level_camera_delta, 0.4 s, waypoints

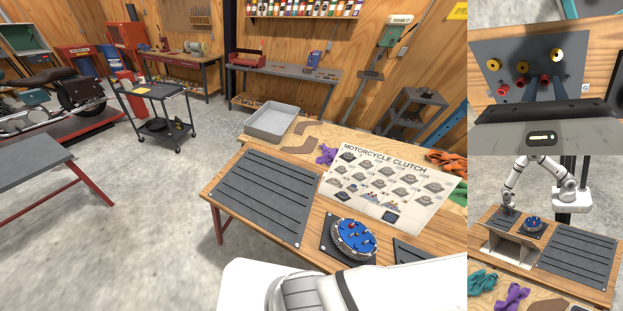R 685 709 66, 0 100 -1, -85 0 53, 31. Base. Camera 1584, 0 68 74, 100 0 0

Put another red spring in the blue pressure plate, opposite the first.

R500500500500499500469 B501500500
